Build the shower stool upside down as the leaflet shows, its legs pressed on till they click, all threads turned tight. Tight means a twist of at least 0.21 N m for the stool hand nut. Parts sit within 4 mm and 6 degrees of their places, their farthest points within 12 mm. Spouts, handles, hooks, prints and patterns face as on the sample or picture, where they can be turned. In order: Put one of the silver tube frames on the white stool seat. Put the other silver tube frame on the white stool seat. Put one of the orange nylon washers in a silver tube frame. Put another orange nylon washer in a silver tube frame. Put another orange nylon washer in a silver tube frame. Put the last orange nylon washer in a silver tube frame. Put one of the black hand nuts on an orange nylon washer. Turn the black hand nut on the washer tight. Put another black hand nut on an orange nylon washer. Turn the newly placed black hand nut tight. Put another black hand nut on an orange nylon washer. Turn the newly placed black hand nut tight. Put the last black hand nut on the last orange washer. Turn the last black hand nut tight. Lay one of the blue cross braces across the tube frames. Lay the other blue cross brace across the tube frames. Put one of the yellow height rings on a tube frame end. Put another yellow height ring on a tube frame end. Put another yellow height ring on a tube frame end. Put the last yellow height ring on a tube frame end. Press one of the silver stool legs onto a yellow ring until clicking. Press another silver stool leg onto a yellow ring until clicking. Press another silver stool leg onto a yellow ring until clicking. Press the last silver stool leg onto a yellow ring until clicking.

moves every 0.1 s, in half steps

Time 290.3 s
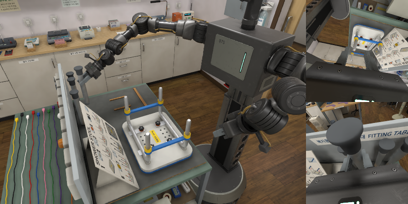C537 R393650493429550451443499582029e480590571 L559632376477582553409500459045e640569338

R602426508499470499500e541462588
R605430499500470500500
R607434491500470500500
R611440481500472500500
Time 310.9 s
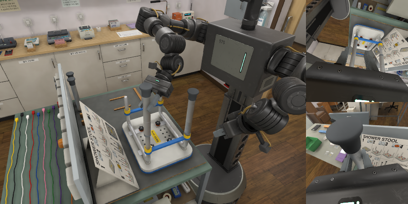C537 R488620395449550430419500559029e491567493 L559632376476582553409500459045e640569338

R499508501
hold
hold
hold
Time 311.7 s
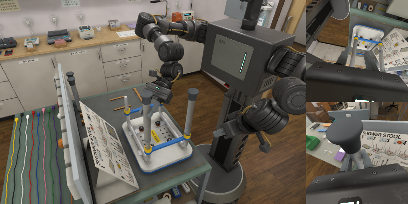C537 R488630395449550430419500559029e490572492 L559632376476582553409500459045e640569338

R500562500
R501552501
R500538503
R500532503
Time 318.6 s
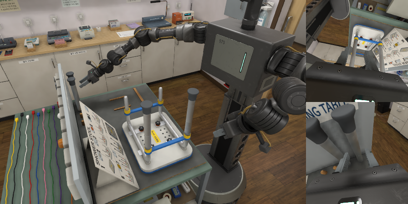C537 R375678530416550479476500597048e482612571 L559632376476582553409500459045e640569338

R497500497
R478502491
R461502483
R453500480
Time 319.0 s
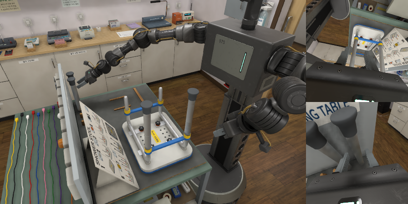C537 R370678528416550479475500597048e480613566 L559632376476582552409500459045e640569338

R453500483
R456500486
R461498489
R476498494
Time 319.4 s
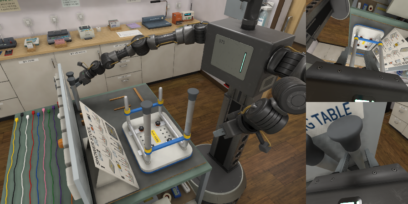C537 R361678526416550479475500597048e478619550 L559632376476582552409500459045e640569338

hold
hold
R500498503500502500460
R500500503500502500460
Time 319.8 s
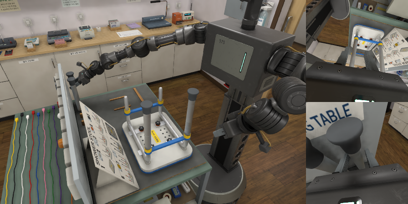C537 R361678526416550479476500597048e478620547 L559632376476582553409500459045e640569338

R500500500500500500460
hold
R500498500500500500468
hold
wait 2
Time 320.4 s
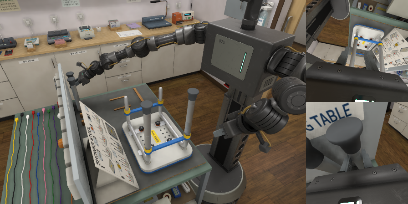C537 R361678526416550479476500597029e478620547 L559632376476582553409500459045e640569338

hold
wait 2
R501476501
R501450501
R504422501500494500500
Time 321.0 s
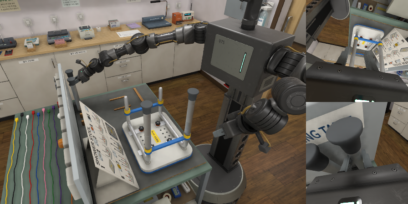C537 R361672526416550479476500597029e477616551 L559632376477582553409500459045e640569338

R511412500500486500500
R524408503500476500500e506426579
R541412506500468500500e517426593
R565424501500464500500e529432604
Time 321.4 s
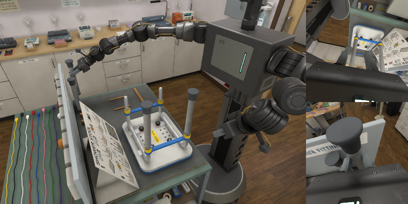C537 R366655526420550466461499592029e479602566 L559632376476582553409500459045e640570338

R587438488499462499500
R602448475499460499500
R611454466500458500500
R613456463500458500500
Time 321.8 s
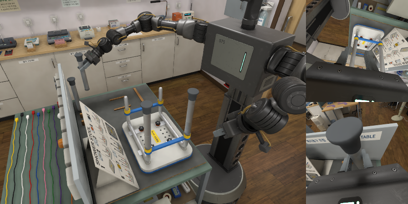C537 R386645522432550447438499578029e487593585 L559632376477582553409500459045e640569338

R615458462499458499500
R613460461499460499500
R615462462500458500500
R615462462500458500500
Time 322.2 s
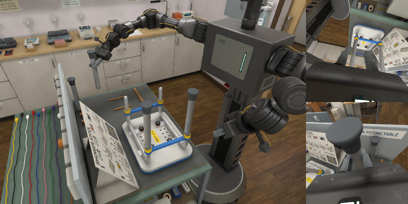C537 R409637515449550430419499559029e495591597 L559632376477582553409500459045e640569338

R616462461500458500500
R616464461499458499500
R616464461499458499500
R618464462499458499500
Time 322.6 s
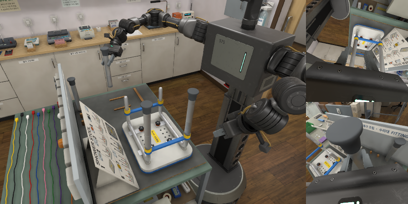C537 R431630507470550419406500535029e501591604 L559632376476582553409500459045e640569338

R619464463501458499500
R618464462501458499500
R618464462500458500500
R616466463500458500500
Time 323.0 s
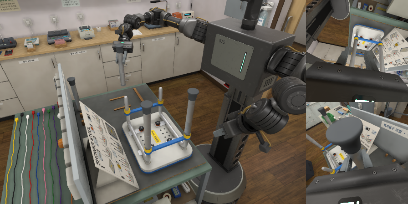C537 R454623500493550414400499508029e503590607 L559632376476582553409500459045e640569338

R619466463499458499500
R620466465500458497500e497482494
R619468466501458499500
R619468466500458500500
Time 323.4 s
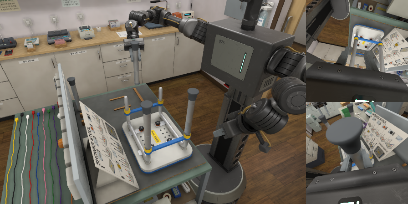C537 R478617493517551415402499480029e503588606 L559632376476582553409500459045e640570338

R619470466500458500500
R619472466500458497500
R618476468500460497500
R608486472501464499500
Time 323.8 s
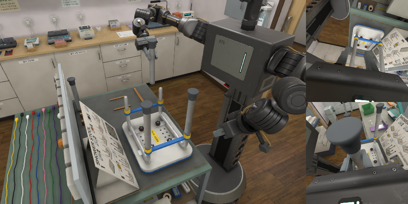C537 R501612487539551423411500455029e500584602 L559632376476582553409500459045e640570338

R590496477500470500500
R556514487499480499500
R524526495499490499500
R504524498
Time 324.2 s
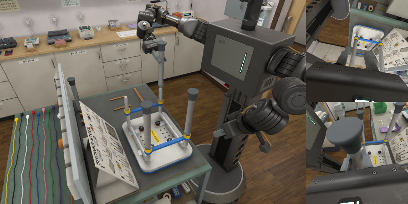C537 R511615484548551428417500445029e497583598 L559632376476582553409500459045e640570338

R500512500500498500500
R500504500
hold
hold
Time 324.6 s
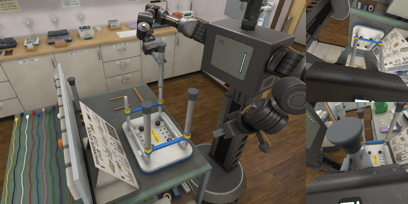C537 R511616484548551428417500444029e496584598 L559632376476582553409500459045e640570338

hold
hold
hold
R500504500
R500508500
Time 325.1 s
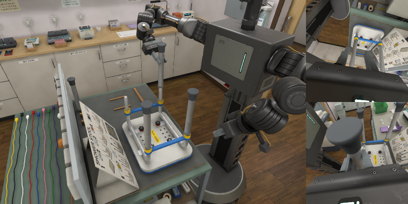C537 R510617484548551428417500444029e496584598 L559632376476582553409500459045e640570338

R500512500
R500512500e500496503
R500512500
R500510500
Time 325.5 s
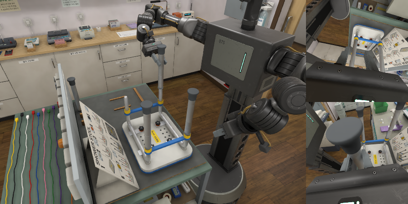C537 R510619484548551428417500444029e496583598 L559632376476582553409500459045e640569338

R501512501
R500512500
hold
R500502500
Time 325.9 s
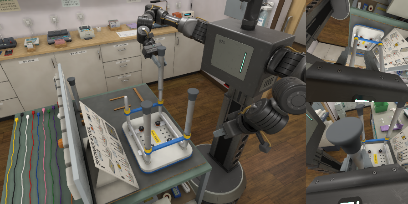C537 R510621484548551428417500444029e496584598 L559632376476582553409500459045e640570338

hold
hold
R501520501
R500544500
R500562500
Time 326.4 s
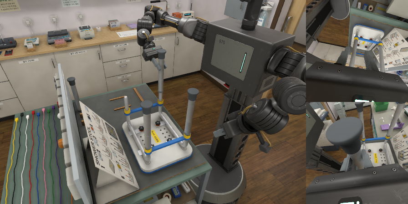C537 R511627484548551428417500444029e495585597 L559632376476582553409500459045e640570338

R500566500
R499562501
R501552501
R500540500
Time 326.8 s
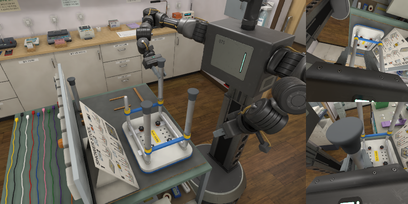C537 R510638484548550428417500444029e494589596 L559632376476582553409500459045e640570338

R501532501
R500526500
R500528500
R500530500
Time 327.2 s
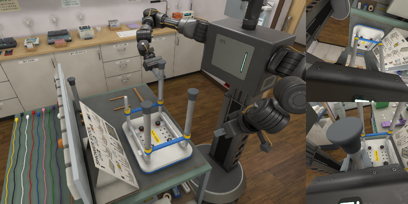C537 R511640484548550428417499444029e494590596 L560632376476582552409499459045e640569338

hold
hold
R497512500
R497498500e500488494
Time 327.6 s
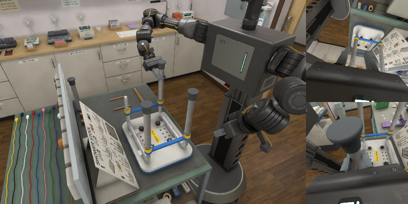C537 R511640484548549428417499444029e494591596 L559632376476582553409500459045e640570338

R497496500
hold
hold
hold
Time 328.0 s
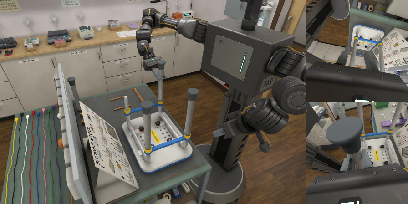C537 R510640484548550428417500444029e494590596 L559632376476582553409500459045e640570338

hold
R500500500500500500500
hold
hold
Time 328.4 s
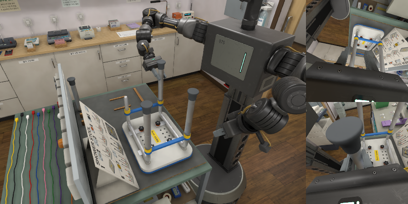C537 R510640484548550428417500444029e494590596 L559632376476582553409500459045e640569338

hold
R500500500500500500519
hold
hold
hold
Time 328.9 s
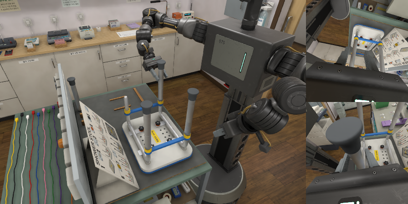C537 R510640484548550428417500444048e494590596 L559632376476582553409500459045e640570338

R495500509
R481498529
R466496548500504500500
R451500558500510500500
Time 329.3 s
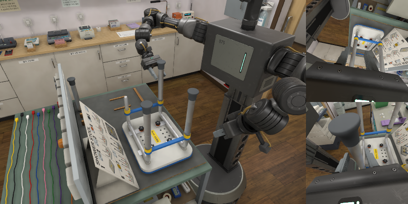C537 R507640489548550428417500445048e497590600 L559632376476582553409500459045e640570338

R438508555500520500500
R422518542500530500500
R411526531500536500500
R403530522501540501500
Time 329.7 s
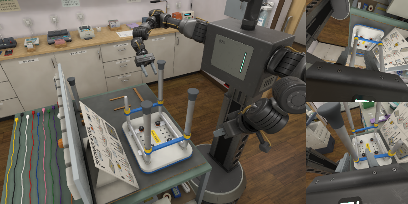C537 R493643498534550420408500460048e504594608 L559632376476582553409500459045e640570338

R404532518501540501500
R403534516500542500500
R403534516500542500500
R403534516500542500500
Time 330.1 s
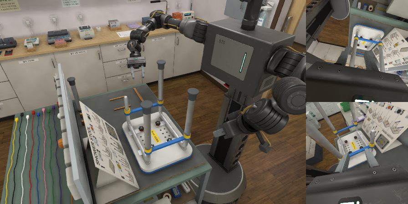C537 R473649501511550414401500487048e506596609 L559632376476582553409500459045e640570338

R403534513500542500500
R403534513500540500500
R401532515500540500500
R403532516499540501500
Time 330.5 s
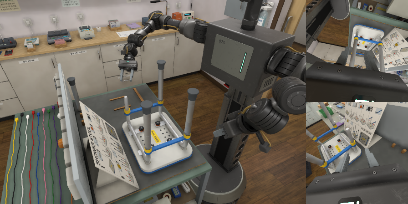C537 R454656504488550415401501515048e504597608 L559632376476582553409500459045e640570338

R403532516500542503500e478500480
R403534516501542501500
R403532516500542500500
R404536518500542500500
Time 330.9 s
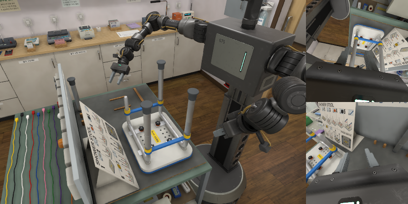C537 R435663508464551421409500541048e499598603 L559632376476582553409500459045e640569338

R404534518500542500500
R404534518500542500500
R406532519499540501500e463510452
R404532518500540503500e461512445
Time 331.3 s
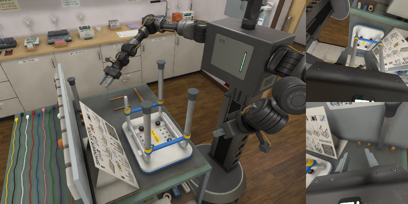C537 R416670512444550434424501565048e493601595 L559632376476582552409500459045e640569338

R403530516501542501500
R404530515500542500500
R407528512500542500500
R408526507500540500500
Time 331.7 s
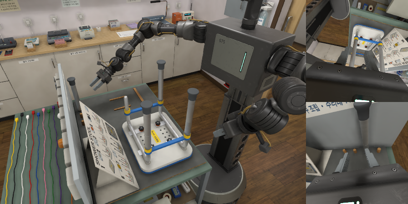C537 R397676516428550452445500583048e486605583 L559632376476582553409500459045e640569338

R416518499500534500500
R432510488500522500500
R453502483501512501500
R476498488
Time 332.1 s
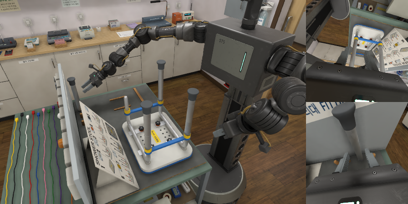C537 R383679515421550464459500591048e481609570 L559632376476582553409500459045e640569338

R493498496
hold
hold
hold
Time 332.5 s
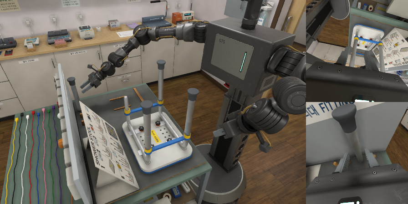C537 R382678514421550465460500591048e481609569 L559632376476582553409500459045e640569338

hold
hold
R501500499
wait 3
R480500489
R462500479
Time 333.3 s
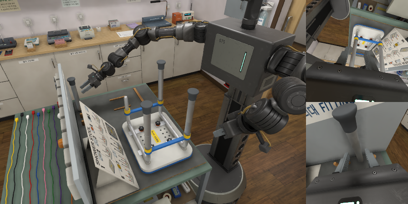C537 R381678514421550465460500591048e480610568 L559632376476582553409500459045e640569338

R454500473
R455500478
R458498480
R463498484
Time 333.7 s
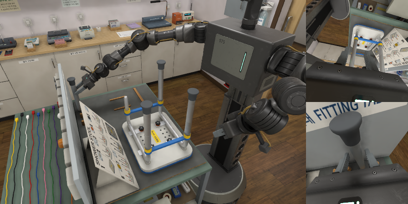C537 R372678509421550465459500591048e478613556 L559632376476582553409500459045e640569338

R477500489
hold
hold
R501498501500500500460
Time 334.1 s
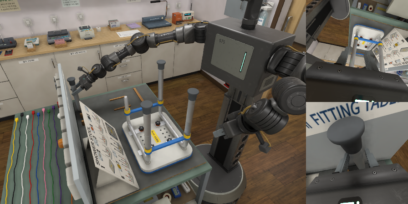C537 R369679507421550465460500591048e477616551 L559632376476582553409500459045e640569338

R501498501500500500460
R500500500500500500460
R500500500500500500460
R500500500500500500469
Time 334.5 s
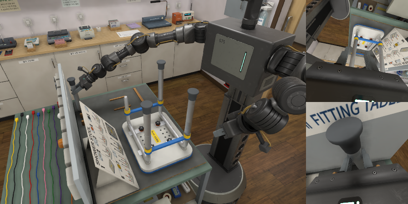C537 R369678508421550465460500591029e477615551 L559632376476582553409500459045e640569338

hold
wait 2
R500476500
R501452499
R504428498500498500500
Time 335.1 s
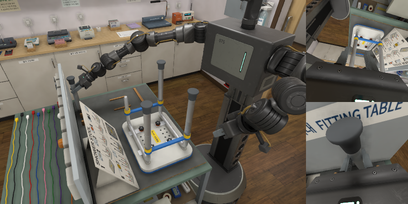C537 R369674507421550465460500591029e477612553 L559632376477582553409500459045e640569338

R514424494500494500500e499438540
R536418482500488500500e502432554
R558420470499484499500e509430563
R575418461499482499500
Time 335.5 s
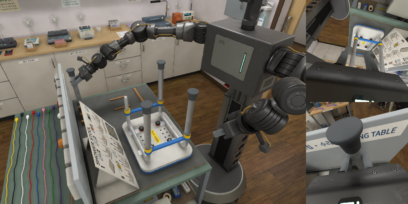C537 R375659504423550460454500589029e478599563 L559632376476582553409500459045e640570338

R583422457500480500500
R588426456500478500500
R587426453500478500500
R587426453499478499500
